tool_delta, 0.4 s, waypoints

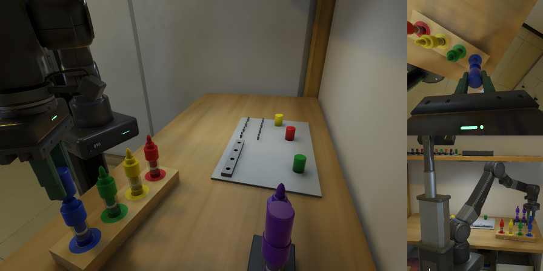R -232 206 274, 0 100 0, 18 0 -98, 29. Base. Camera 370, -2 44 90, 100 5 0

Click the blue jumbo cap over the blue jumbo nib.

R500500515499499500489 B500500500
